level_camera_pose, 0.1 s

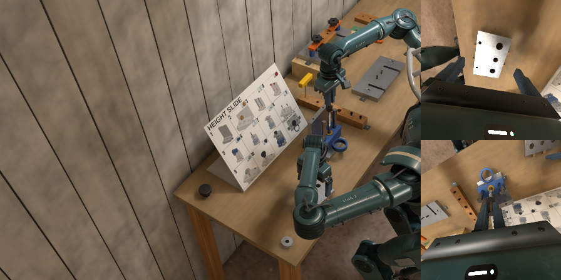R 237 1275 1349, 1 100 1, -75 1 -66, 11. L 151 1449 1119, 0 100 0, -67 0 74, 108. Base. Camera 1531, -11 72 69, 99 15 0
R559819587501600501425501434011 L538862530500600500433500574108 B500500500

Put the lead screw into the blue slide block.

R559821587501600501425501434000
